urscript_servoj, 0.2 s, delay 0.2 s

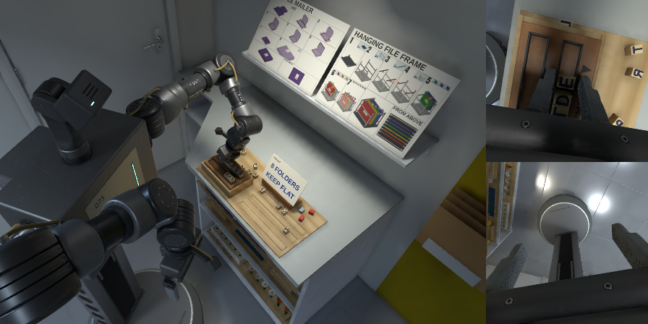R joints 144 16 -115 129 -50 35 -156, 371 -110 434, 0 0 -100, 0 -100 0, 110. L joints 91 79 -131 117 -77 -15 -84, 210 565 99, -34 22 -92, 54 84 0, 31. Torso joints 814. Camera 597 -426 1223, -20 65 -73, 94 33 3
servoj([2.5050, 0.2746, -2.0107, 2.2462, -0.8737, 0.6060, -2.7246]) # right
rq_move(0) # right
servoj([1.5941, 1.3757, -2.2951, 2.0360, -1.3508, -0.2702, -1.4590]) # left
rq_move(183) # left
set_torso([0.814])

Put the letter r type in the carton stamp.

servoj([2.5073, 0.2711, -2.0075, 2.2450, -0.8733, 0.6092, -2.7207]) # right
servoj([1.7468, 1.5477, -2.2682, 1.9199, -1.3715, -0.2334, -1.7787]) # left
